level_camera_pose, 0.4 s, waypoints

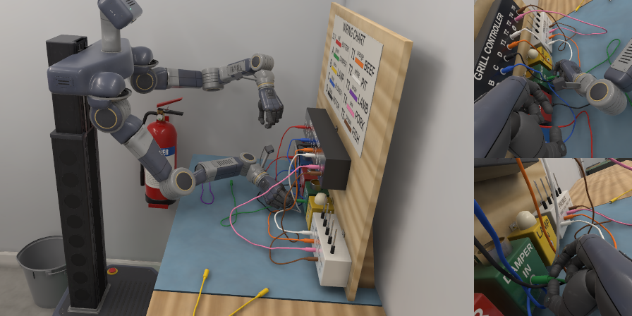R 251 739 1293, 87 45 -19, -12 -17 -98, 0, tips 16 37 106, 19 54 108, 7 45 62, -10 43 56, -22 42 50. L 139 554 1508, -1 100 3, -36 -4 93, 10, tips 17 -29 106, 18 -64 107, 7 -44 74, -10 -40 66, -21 -39 60. Base. Camera 786, 3 41 91, 100 -7 0
R563685573587545481488483402000t500500500i500500500m500500500r500500500l500500500 L535639627499600503464496593010t500500500i500500500m500500500r500500500l500500500 B500500500

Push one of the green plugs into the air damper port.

R563685573587545482488483402000t502496501i499507499m500500507r500499505l501498507 L536639627498600503464496593010t500501500 B501500501
